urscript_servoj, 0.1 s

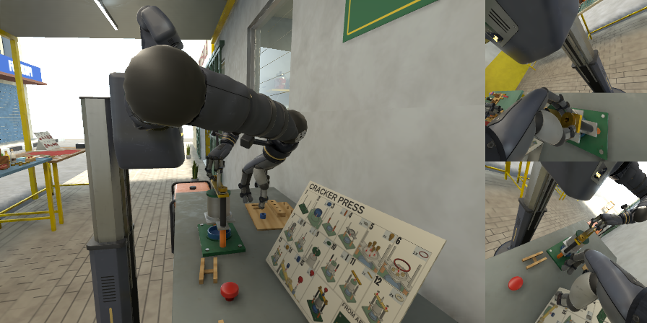R joints 104 82 -114 125 -58 70 100, 317 -265 252, 0 0 -100, -39 92 0, 43, tips 14 18 124, 24 76 126, 6 76 125, -10 40 66, -21 39 60. L joints 103 50 -119 135 119 -53 -71, 250 118 231, 0 0 -100, 74 67 0, 23, tips 16 -27 124, 24 -64 125, 6 -66 125, -10 -40 64, -21 -39 58. Torso joints 841. Base. Camera 162 -871 466, 20 97 -17, 98 -20 1
servoj([1.8220, 1.4318, -1.9952, 2.1796, -1.0036, 1.2294, 1.7529]) # right
rq_move(142) # right
set_thumb([0.014, 0.018, 0.124]) # right
set_index([0.024, 0.076, 0.126]) # right
set_middle([0.006, 0.076, 0.125]) # right
set_ring([-0.010, 0.040, 0.066]) # right
set_little([-0.021, 0.039, 0.060]) # right
servoj([1.7904, 0.8643, -2.0778, 2.3617, 2.0764, -0.9187, -1.2430]) # left
rq_move(194) # left
set_thumb([0.016, -0.027, 0.124]) # left
set_index([0.024, -0.064, 0.125]) # left
set_middle([0.006, -0.066, 0.125]) # left
set_ring([-0.010, -0.040, 0.064]) # left
set_little([-0.021, -0.039, 0.058]) # left
set_torso([0.841])
set_base([0.000, 0.000, 0.0000])

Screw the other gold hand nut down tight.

servoj([1.8229, 1.4336, -1.9946, 2.1797, -1.0024, 1.2318, 1.7520]) # right
rq_move(141) # right
set_thumb([0.015, 0.018, 0.124]) # right
set_middle([0.007, 0.076, 0.125]) # right
set_little([-0.021, 0.039, 0.059]) # right
servoj([1.7528, 0.6905, -2.0107, 2.2677, 2.1618, -1.1498, -1.5777]) # left
rq_move(236) # left
set_thumb([0.018, -0.057, 0.112]) # left
set_index([0.021, -0.048, 0.119]) # left
set_middle([0.005, -0.050, 0.118]) # left
set_ring([-0.010, -0.040, 0.061]) # left
set_little([-0.020, -0.040, 0.056]) # left
